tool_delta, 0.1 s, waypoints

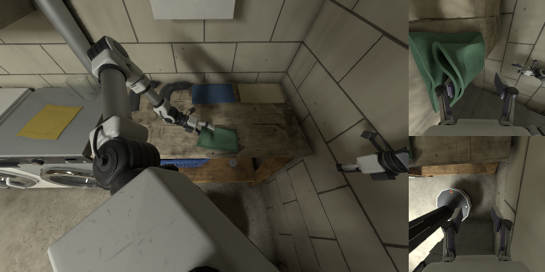R 503 510 179, -19 97 18, 98 18 4, 60. L 26 621 428, 89 43 -15, 43 -90 -7, 74. Camera 1550, 0 84 54, 100 0 0

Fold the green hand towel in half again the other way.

R499500500 L501490500500500500460
